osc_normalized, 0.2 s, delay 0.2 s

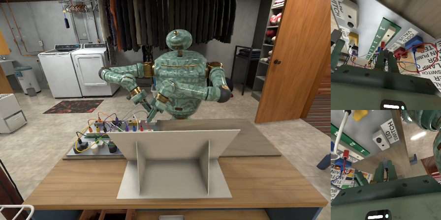R 426 -144 126, 3 57 -82, -100 5 0, 12. L 536 -109 125, 26 -51 -82, 89 45 0, 12. Base. Camera 1247 156 537, -88 -21 -43, -22 97 -3

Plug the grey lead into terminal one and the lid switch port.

[-0.004, 0.002, -0.041, 0.000, 0.000, 0.000, 1.00, -0.001, 0.001, -0.039, 0.000, 0.000, 0.000, 1.00, 0.000, 0.000, 0.000]
